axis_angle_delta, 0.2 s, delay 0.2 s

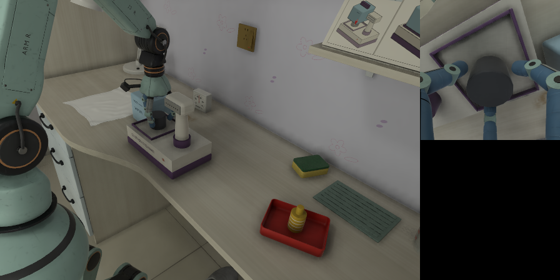R 390 -62 104, 0 0 -100, 98 21 0, 63, tips 0 -40 146, 34 20 146, -34 20 146. Base. Camera -313 -579 587, 76 35 -55, 44 -90 4

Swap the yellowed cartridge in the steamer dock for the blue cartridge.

position: 0.0 0.0 0.0; rotation: 0.00 0.00 1.00 50.3; gripper: 6.4; thumb: 0.0 -0.1 0.0; index: 0.0 0.1 0.0; middle: 0.0 0.0 0.0
base: 0.0 0.0 0.0
